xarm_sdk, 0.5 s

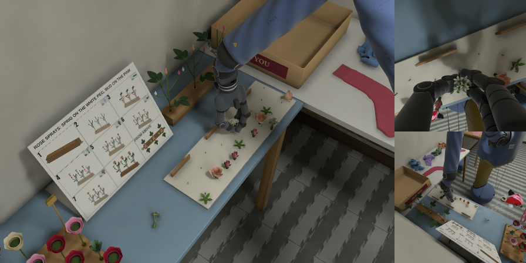R 293 -877 54, -12 12 -98, -98 -16 10, 0, tips 0 -11 176, 15 9 178, -15 5 178. Base. Camera 730 -60 1183, -22 -58 -78, -94 35 0
arm.set_servo_cartesian([292.8, -877.2, 53.5, 174.0, 8.1, -81.4])
arm.set_gripper_position(0)
arm.move_thumb(0.0, -10.9, 176.3)
arm.move_index(15.2, 8.9, 178.0)
arm.move_middle(-15.2, 5.1, 177.8)
base.move(0.0, 0.0, 0.0)

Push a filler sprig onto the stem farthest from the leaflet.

arm.set_servo_cartesian([292.8, -877.2, 65.6, 174.0, 8.2, -81.4])
arm.move_thumb(0.0, -8.3, 175.9)
arm.move_index(15.2, 6.1, 177.0)
arm.move_middle(-15.2, 3.3, 177.1)
